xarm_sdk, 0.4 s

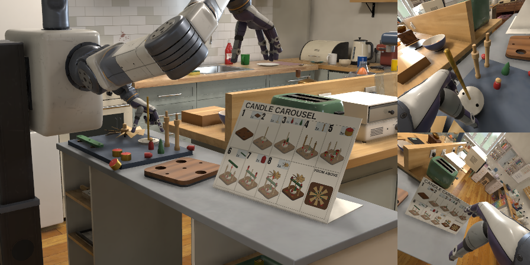R 409 -395 436, 0 0 -100, 100 0 0, 96, tips 15 -12 123, 21 106 124, 4 106 125, -13 107 122, -28 104 102. L 585 408 73, -19 -32 -93, -87 50 0, 72, tips 15 12 123, 15 -106 124, 6 -44 75, -10 -40 66, -21 -39 59. Base. Camera -543 -1424 563, 59 78 -23, 80 -60 0
right.set_servo_cartesian([409.1, -394.7, 435.8, 180.0, 0.0, 90.0])
right.set_gripper_position(850)
right.move_thumb(14.9, -12.0, 123.1)
right.move_index(21.1, 105.6, 124.2)
right.move_middle(3.9, 106.3, 125.3)
right.move_ring(-12.5, 106.7, 121.6)
right.move_little(-28.1, 104.3, 102.2)
left.set_servo_cartesian([585.1, 407.8, 73.0, 179.9, -21.9, -119.9])
left.set_gripper_position(637)
left.move_thumb(15.1, 12.3, 123.0)
left.move_index(15.4, -105.5, 123.8)
left.move_middle(6.0, -43.8, 74.7)
left.move_ring(-10.2, -39.9, 66.0)
left.move_little(-21.1, -39.0, 59.3)
base.move(0.0, 0.0, 0.0)

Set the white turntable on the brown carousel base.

right.set_servo_cartesian([409.3, -394.8, 435.7, 180.0, 0.0, 90.0])
left.set_servo_cartesian([584.5, 405.2, 52.2, 179.8, -21.9, -119.8])
left.set_gripper_position(634)
left.move_thumb(15.1, 12.0, 123.1)
left.move_index(15.6, -105.7, 124.2)
left.move_middle(5.9, -43.1, 75.2)
left.move_ring(-10.2, -40.0, 65.6)
left.move_little(-20.8, -38.9, 59.3)
base.move(0.0, 0.1, 0.0)
